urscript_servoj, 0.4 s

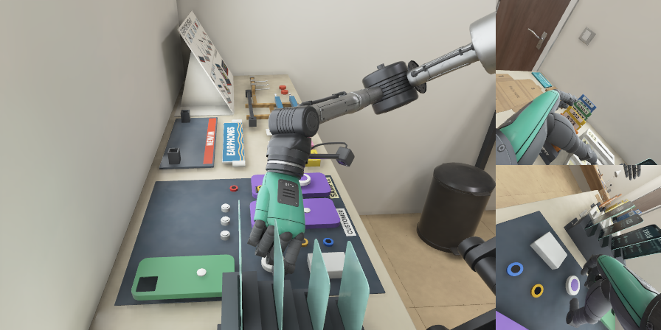R joints 55 32 -56 91 73 -60 -58, 544 -32 16, 34 2 -94, -6 100 0, 31, tips 16 15 108, 16 79 108, 6 43 75, -10 40 66, -22 39 59. L joints -13 13 58 135 73 -59 49, 397 436 240, 76 -60 -24, -63 -78 -3, 96, tips 15 12 123, 21 -106 124, 4 -106 125, -13 -107 122, -28 -104 102. Torso joints 233. Base. Camera 592 375 431, -3 -86 -51, -100 5 -1
servoj([0.9609, 0.5597, -0.9754, 1.5833, 1.2659, -1.0386, -1.0209]) # right
rq_move(172) # right
set_thumb([0.016, 0.015, 0.108]) # right
set_index([0.016, 0.079, 0.108]) # right
set_middle([0.006, 0.043, 0.075]) # right
set_ring([-0.010, 0.040, 0.066]) # right
set_little([-0.022, 0.039, 0.059]) # right
servoj([-0.2184, 0.2259, 1.0147, 2.3484, 1.2690, -1.0343, 0.8573]) # left
rq_move(0) # left
set_thumb([0.015, 0.012, 0.123]) # left
set_index([0.021, -0.106, 0.124]) # left
set_middle([0.004, -0.106, 0.125]) # left
set_ring([-0.013, -0.107, 0.122]) # left
set_little([-0.028, -0.104, 0.102]) # left
set_torso([0.233])
set_base([0.000, 0.000, 0.0000])

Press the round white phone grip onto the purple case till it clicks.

servoj([0.9384, 0.5505, -0.9809, 1.5554, 1.2632, -1.0086, -1.0509]) # right
rq_move(171) # right
set_thumb([0.016, 0.014, 0.108]) # right
set_index([0.015, 0.080, 0.108]) # right
set_middle([0.006, 0.043, 0.074]) # right
set_ring([-0.010, 0.040, 0.065]) # right
set_little([-0.021, 0.039, 0.059]) # right
set_base([0.000, 0.000, 0.0001])
